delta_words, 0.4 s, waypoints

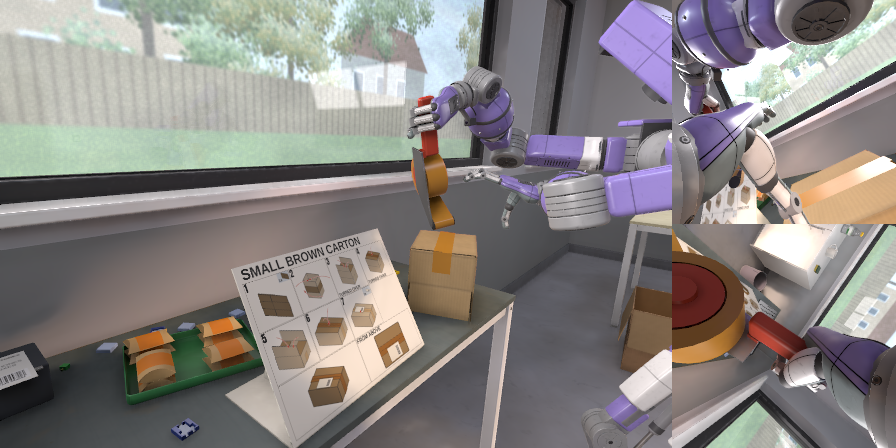R 149 -34 882, -94 27 23, -14 33 -93, 0, tips 35 66 101, 20 39 69, 6 37 67, -10 34 62. L 404 165 1009, -66 66 36, 64 75 -19, 96, tips 15 37 106, 21 -130 107, 4 -130 108, -13 -131 105. Base. Camera 477, 0 22 98, 100 -2 0

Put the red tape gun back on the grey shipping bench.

R left 1 up 5 away 2 tipnear 1 ccw 1 tipright 1t500504498i499508483m499509495r498508486 L left 52 up 29 near 33 tipnear 21 ccw 6 tipleft 18i500500500m500500500r500500500 B500500500
